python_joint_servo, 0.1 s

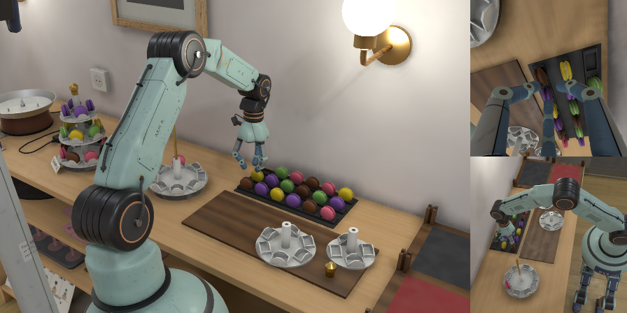R joints 85 42 82 10 58 46, 36 -574 936, -1 4 -100, -72 -69 -2, 31, tips 0 -24 147, 20 11 147, -21 12 147. Torso joints 263. Base. Camera -681 469 1656, 53 -70 -48, -80 -59 -1
arm.servo_j([1.478, 0.736, 1.430, 0.170, 1.010, 0.802])
arm.gripper.move(0.031)
arm.move_thumb(0.000, -0.024, 0.147)
arm.move_index(0.020, 0.011, 0.147)
arm.move_middle(-0.021, 0.012, 0.147)
torso.move(0.263)
base.move(0.000, 0.000, 0.000)

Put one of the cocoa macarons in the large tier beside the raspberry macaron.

arm.servo_j([1.569, 0.765, 1.405, 0.175, 1.009, 0.806])
